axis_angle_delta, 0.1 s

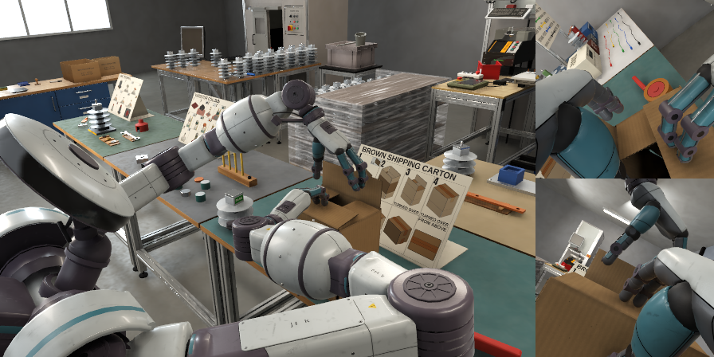R 738 22 224, 73 13 -67, 68 1 74, 76, tips 22 12 154, 34 107 154, 9 112 155. L 833 16 309, 11 -8 -99, -5 100 -8, 119, tips 21 14 152, 29 -130 153, 6 -130 154. Base. Camera 25 -706 796, 57 72 -41, 77 -64 -5

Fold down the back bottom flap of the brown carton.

right position: 0.0 0.0 -0.2; rotation: 0.15 0.97 0.17 0.5; gripper: 6.9; thumb: 0.0 0.3 0.0; index: 0.0 -0.4 0.0; middle: 0.0 -0.4 0.0
left position: 0.7 0.7 4.0; rotation: -0.44 -0.17 0.88 6.8; gripper: 10.7; thumb: 0.0 -0.9 0.1; index: 0.0 1.1 0.1; middle: 0.0 1.0 0.0
base: 0.0 0.0 0.0
